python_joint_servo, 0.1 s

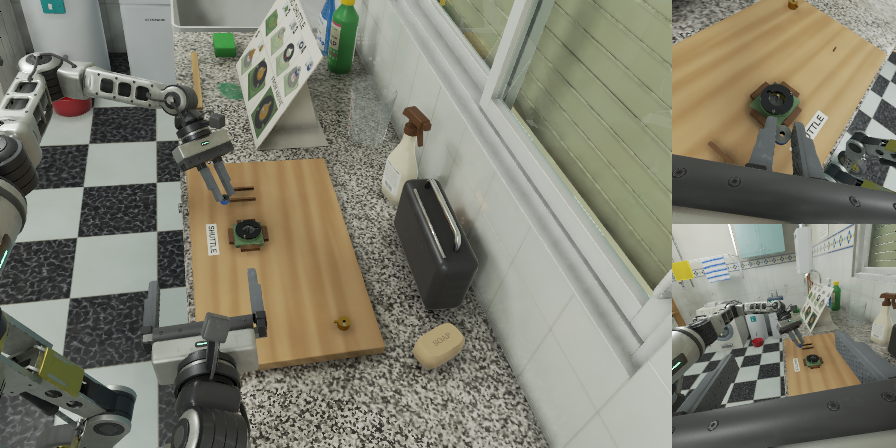R joints 58 32 -13 98 124 -82 143, 417 -106 1227, -11 99 -7, 99 11 8, 110. L joints 96 96 -95 114 -59 54 -45, 411 327 991, 45 -59 -68, -80 -60 0, 18. Torso joints 375. Base. Camera 481 -556 1798, 14 70 -70, 99 -8 11
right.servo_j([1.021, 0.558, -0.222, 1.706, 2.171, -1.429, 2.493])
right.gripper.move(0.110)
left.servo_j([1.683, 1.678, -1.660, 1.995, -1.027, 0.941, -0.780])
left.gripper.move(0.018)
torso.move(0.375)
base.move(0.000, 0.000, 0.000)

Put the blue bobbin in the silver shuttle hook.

left.servo_j([1.656, 1.600, -1.636, 2.068, -1.260, 0.808, -0.418])
left.gripper.move(0.000)
